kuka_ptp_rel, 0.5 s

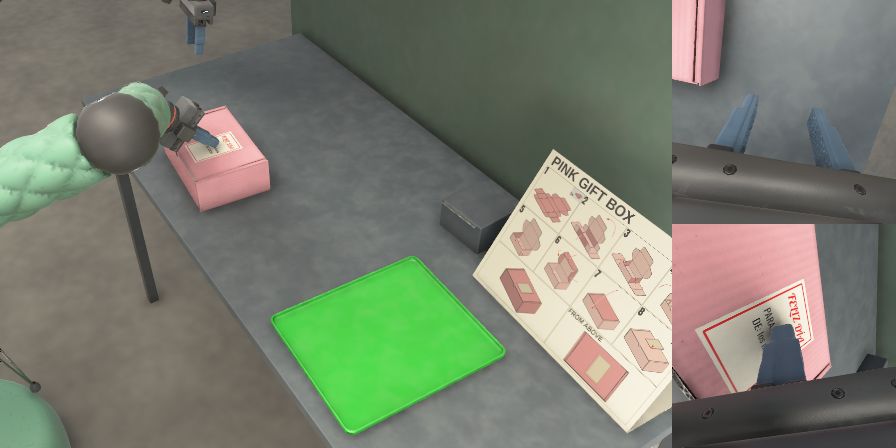R joints 117 22 -121 114 -125 64 14, 799 29 100, 71 2 -70, 70 1 71, 0. L joints 106 43 -98 82 107 -103 41, 861 302 202, -18 0 -98, -2 100 0, 50. Torso joints 503. Base. Camera 438 -1348 1077, 33 67 -66, 90 -45 -1

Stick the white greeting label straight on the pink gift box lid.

R: PTP_REL {A1 -1.33, A2 -0.93, A3 -0.73, A4 -4.42, A5 0.01, A6 -2.42, A7 -2.20}
L: PTP_REL {A1 -0.01, A2 0.06, A3 0.00, A4 0.12, A5 -0.02, A6 0.06, A7 0.05}
SET_torso({t1 0.8})
